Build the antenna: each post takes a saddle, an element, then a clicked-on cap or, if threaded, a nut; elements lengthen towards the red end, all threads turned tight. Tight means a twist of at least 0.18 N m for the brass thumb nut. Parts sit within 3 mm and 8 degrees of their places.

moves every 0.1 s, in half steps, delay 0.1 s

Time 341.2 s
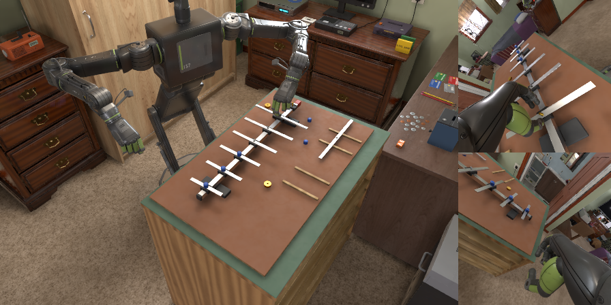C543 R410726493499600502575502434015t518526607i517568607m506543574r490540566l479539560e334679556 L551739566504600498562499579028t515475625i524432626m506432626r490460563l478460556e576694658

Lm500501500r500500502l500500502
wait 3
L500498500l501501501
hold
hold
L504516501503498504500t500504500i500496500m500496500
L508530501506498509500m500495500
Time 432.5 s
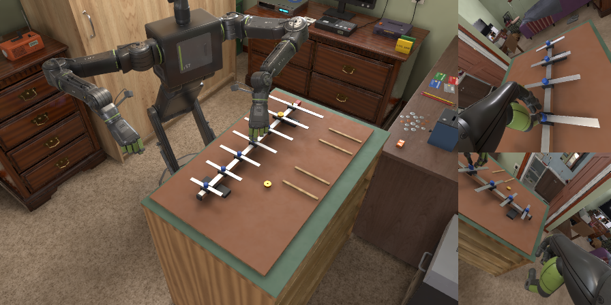C543 R410726492499600502575502434015t518526607i517568607m506543574r490540566l479539560e334679556 L521739525500600501513499599004t515463624i524445625m507444625r490460566l479461559e567669608

L501504504t500498499i500501499m500502499r500501500l500499500
L500504502t501493498i500503499m500504499r500500499l500500499
L500504502t501489496i499505498m500505498r500500497l500500497
Lt501488496l501500497
Lt499505502i500496501m500496501r500500502l500500502
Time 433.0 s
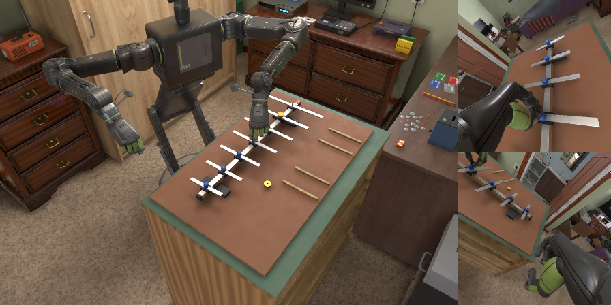C543 R410726493499600502575502434015t518526607i517568607m506543574r490540566l479539560e334679556 L521740525499600501513499599000t516456622i523448624m506449623r490460562l479461556e567669608

Lt499507503m500495502r500500502l501501503
Lt499508503i500497501r500500502l500500502
Lt499508503r500500501l500500501
Lt499508502
L503514506t499508502r500500501
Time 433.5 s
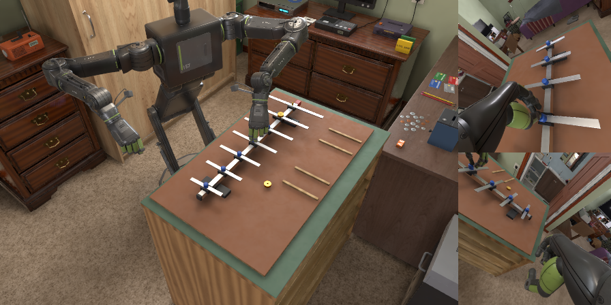C543 R409726492499600502575502434015t518526607i517568607m506543574r490540566l479539560e334679556 L521739524499600500513500599000t515459624i523444625m506444625r490460565l479461559e567669608

L503524506
L503532508t499508502
L503538508t499509502
L505540507t499510503
Lt499511503
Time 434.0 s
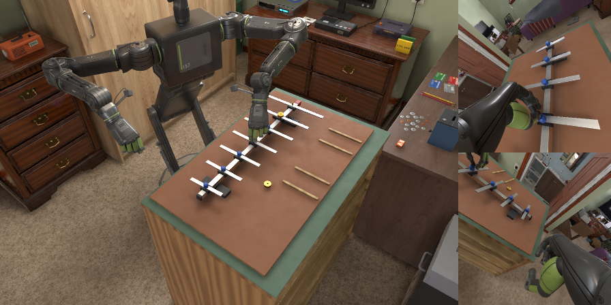C543 R409726493499600501575501434015t518526607i517568607m506543574r490540566l479539560e334679556 L520740524499600499513501599000t515458623i523444625m506444625r490460566l479461560e567670608

Lt500513503
hold
Lt500514504
L505524507t500514504
L505510507t500515504e497496496
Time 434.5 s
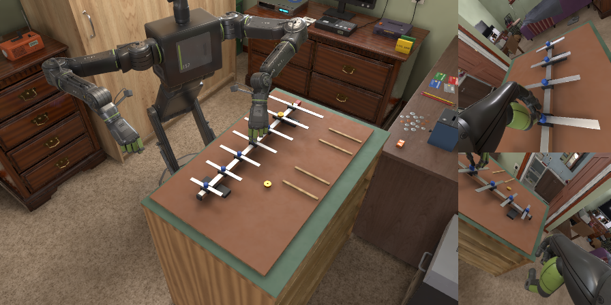C543 R409726493499600502575502434015t518526607i517568607m506543574r490540566l479539560e334679556 L520740524499600500513500599000t515459624i523444625m506444625r490460566l479461560e567670608

L505508505
L503508508t500514503
hold
L503510508t499509501
Lt499504500
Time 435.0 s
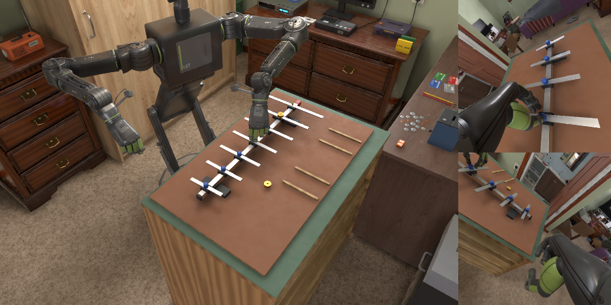C543 R410726493499600502575502434015t518526607i517568607m506543574r490540566l479539560e334679556 L521740524499600501513499599010t515469626i523444625m506444625r490460566l479461560e567669608

Lt499503500
L501512504t499501500
L501518506t499500500
L503526506t500498500
L505536503t500497500
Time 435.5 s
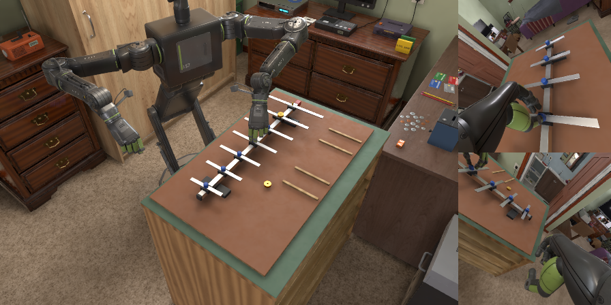C543 R409726493499600502575502434015t518526607i517568607m506543574r490540566l479539560e334679556 L520740525499600500513500599009t514468626i523444625m506444625r490460566l479461560e567670608

L505540503t501496500
Lt502495500
L506538501t503495499
Lt503495499
Lt504494499
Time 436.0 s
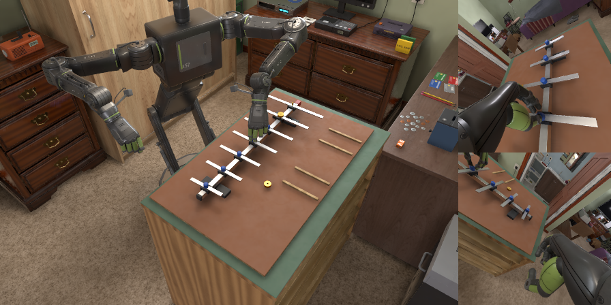C543 R409726493499600501575501434015t518526607i517568607m506543574r490540566l479539560e334679555 L520740525500600500513500599008t513467625i523444625m506444625r490460566l479461560e567670607

Lt504493499
L506526501t504492499
L506506501t505491499
L504492499t504491498
L502488500t503492498
L500490500
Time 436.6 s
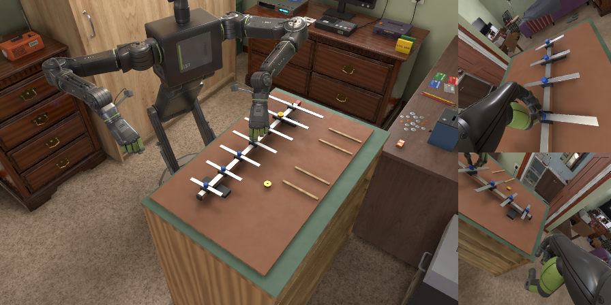C543 R410726492499600502575502434015t518526607i517568607m506543574r490540566l479539560e334679556 L521739525500600502513498599004t516463625i523444625m506444625r490460566l479461560e567669608

L500498502t500499500
L501506504t498504501
L501510504
L501508504t498504501e497498496
Lt498504501
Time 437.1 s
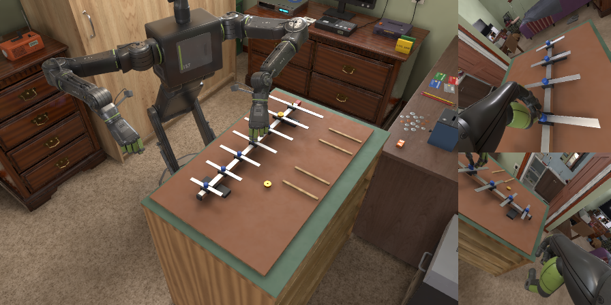C543 R409726493499600502575502434015t518526607i517568607m506543574r490540566l479539560e334679556 L521739524499600500513500599000t517458624i523444625m506444625r490460566l479461560e567669608

Lt498505501
L503508504t498506501
Lt498506501
L504504509t498519501i500489500m500489500
L505500517t498521501
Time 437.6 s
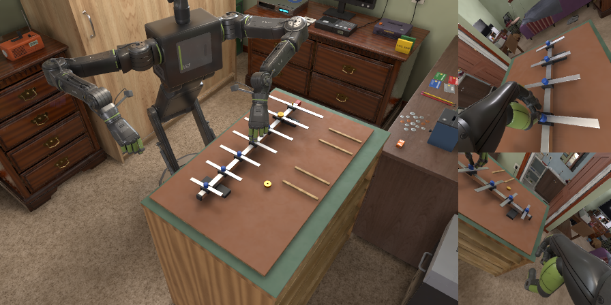C543 R409726493499600502575502434015t518526607i517568607m506543574r490540566l479539560e334679556 L521739524499600500513500599001t516460623i523444625m506444625r490460566l479461560e567669608

L505498517t498521501
Lt500504500
Lt501496500
L498498502t501493500
L498500502
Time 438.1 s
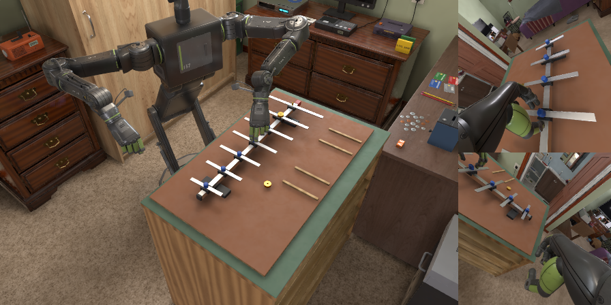C543 R410726493499600502575502434015t518526607i517568607m506543574r490540566l479539560e334679556 L521739527499600501513499599029t514477625i523433625m506433625r490460566l479461560e568669610

L501502504
L501506504
L500510502
L500514502
L502514502
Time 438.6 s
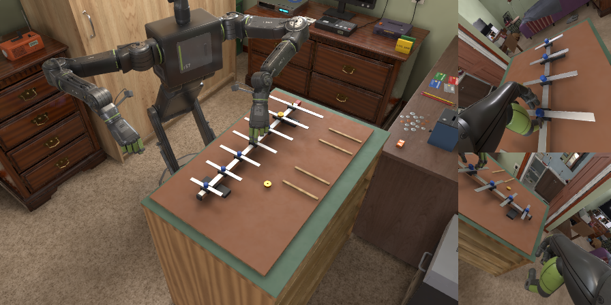C543 R410726493499600502575502434015t518526607i517568607m506543574r490540566l479539560e334679556 L521741527499600501513499599025t515473625i523433625m506433625r490460566l479461560e568670609

L500510502
L501504504
hold
hold
hold
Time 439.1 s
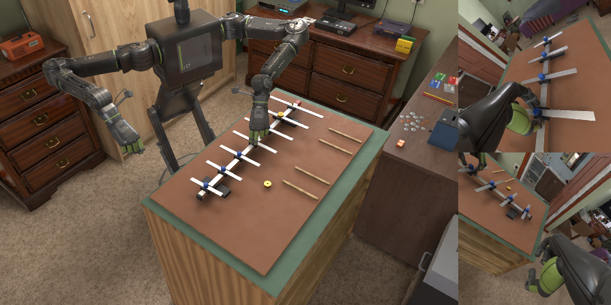C543 R410726493499600502575502434015t518526607i517568607m506543574r490540566l479539560e334679556 L521744527499600501513499599025t515473625i523433625m506433625r490460566l479461560e568671609

Lt500495500i500505500m500505500
hold
Lt500495500i500505500m500505500
Lt500495500i500505500m500506500
Lt500495500i500505500m500505500
Lt500499500m500506500
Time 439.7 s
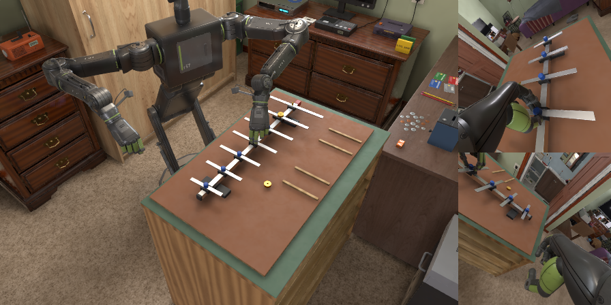C543 R410726492499600502575502434015t518526607i517568607m506543574r490540566l479539560e334679556 L521743527499600501513499599012t515468625i524440626m506441626r490460566l479461560e568671609

Lt501495499m500502499
Lt501489496i499504498m500503497r500499498l500500498
Lt502484494i499507497m499505496r500500497l501500497
Lt501484495m499506497r500500497
L500496502i499508497r500500497l501499497
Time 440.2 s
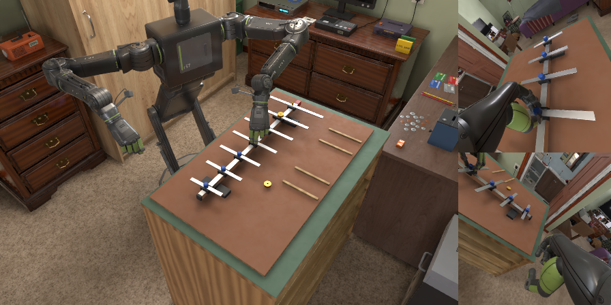C543 R410726493499600502575502434015t518526607i517568607m506543574r490540566l479539560e334679556 L521744527500600501513499599009t515465624i524440626m506442625r490460563l479461557e568671609

L500494502t502486496r500500497
L500492502r500500497l500500498
L498492502r500500497l500500498
L498492502
Li498509497r500499497l500499498
